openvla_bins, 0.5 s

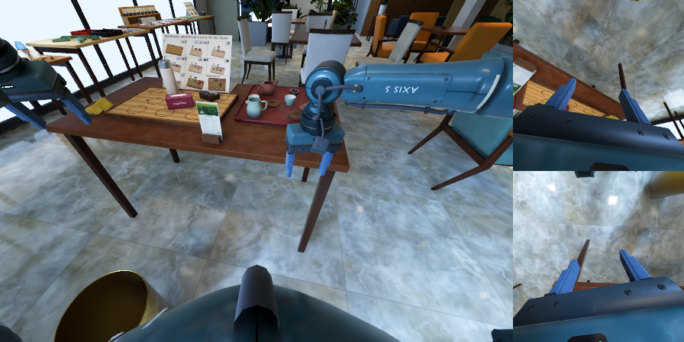R 123 -1 474, 1 74 67, -100 5 -5, 74. L -429 -113 420, -9 46 89, -97 17 -19, 79. Base. Head 0 43. Camera 1179, 0 -73 -68

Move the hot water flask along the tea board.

128 128 128 128 128 128 172 128 128 128 128 128 128 184 148 118 139 128 128
